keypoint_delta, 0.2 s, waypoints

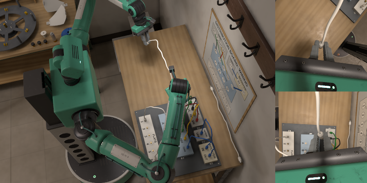R 87 1266 729, 0 88 47, 89 -21 40, 13. L -57 1268 1043, 20 93 -32, -76 -6 -65, 13. Base. Camera 1542, -7 87 49, 100 9 0

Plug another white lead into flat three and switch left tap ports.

R470504453512486527490492511 L505503461522489488503488469 B500500500
